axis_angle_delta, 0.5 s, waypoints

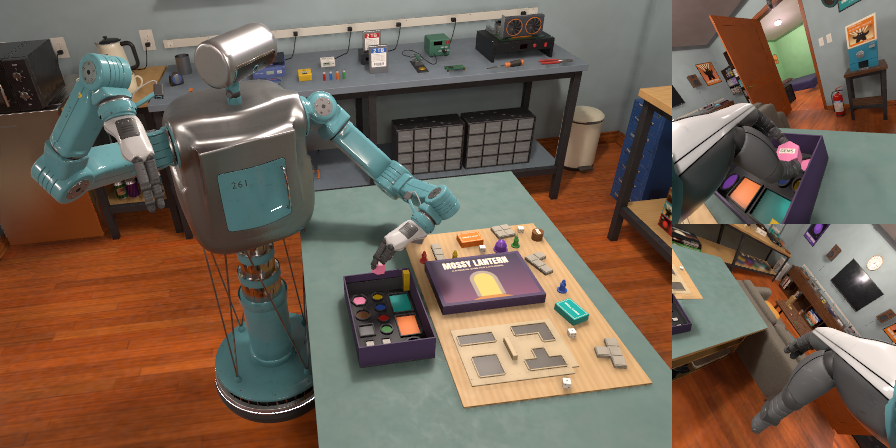R 489 -287 474, 0 0 -100, 100 0 0, 96, tips 15 -12 123, 21 106 124, 4 106 125. L 490 198 107, -23 -45 -86, -46 83 -31, 16, tips 15 -26 124, 16 -68 125, 6 -45 63. Base. Camera 1437 -329 958, -76 33 -56, 44 90 -6

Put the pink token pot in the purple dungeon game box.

right position: 0.0 0.0 0.0
left position: 0.1 -5.6 0.0; rotation: -0.08 -0.03 -1.00 17.1; gripper: 0.1; thumb: 0.1 -1.6 -0.4; index: 0.2 1.3 -0.3; middle: 0.0 0.0 0.0
base: 0.0 0.0 0.0
